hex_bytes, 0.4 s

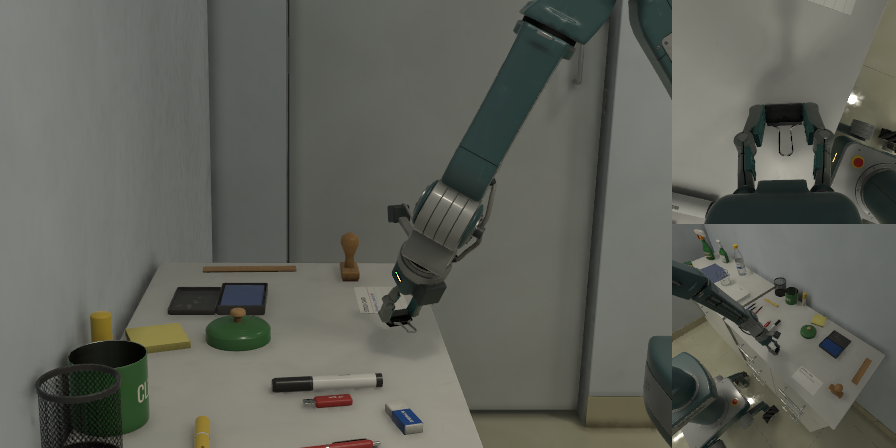R 92 431 1211, -23 81 54, 91 -2 42, 31. Base. Camera 482, 0 25 97, 100 -1 0

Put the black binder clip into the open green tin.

8A03D663D8B5885665AC8800800800
